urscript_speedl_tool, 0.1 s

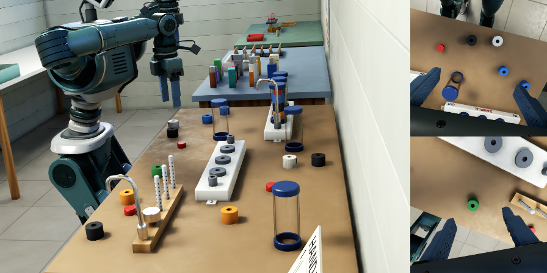R -124 358 1497, 1 100 1, 46 1 -89, 69. L -135 271 1917, 0 100 0, 18 0 98, 110. Base. Camera 588, -2 30 95, 100 8 0

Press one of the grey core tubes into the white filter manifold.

speedl(in_tool([-0.019, 0.050, 0.031, 0.00, 0.00, 0.73]), a=5) # right
rq_move(99) # right
speedl(in_tool([0.000, 0.000, 0.000, 0.00, 0.00, 0.00]), a=5) # left
rq_move(0) # left
set_base([0.000, 0.000, 0.00])
